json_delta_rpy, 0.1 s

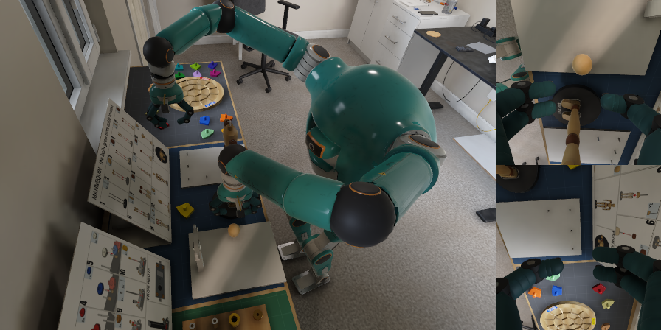R 559 -206 252, 0 -4 -100, 99 -17 1, 30, tips 0 -24 130, 12 22 131, -12 23 131. L 454 85 130, -4 -7 -100, 98 -19 -2, 45, tips 0 32 130, 12 -31 131, -12 -31 130. Base. Camera 606 513 822, -27 -62 -73, -93 35 4

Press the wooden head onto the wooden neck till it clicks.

{"left": {"position": {"x": -0.1, "y": 0.5, "z": -16.8}, "rotation": {"roll": -0.1, "pitch": -0.1, "yaw": 0.0}}}
